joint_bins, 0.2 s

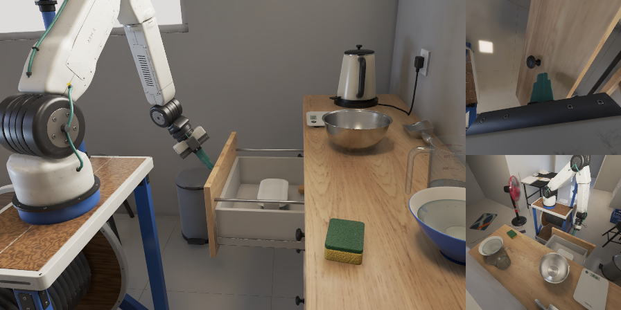R joints -76 39 126 -83 34 34, 472 408 163, 57 0 -82, 71 50 49, 0. Camera 765 -697 663, -17 91 -38, 98 17 -5

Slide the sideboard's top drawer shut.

129 129 127 127 128 129 0
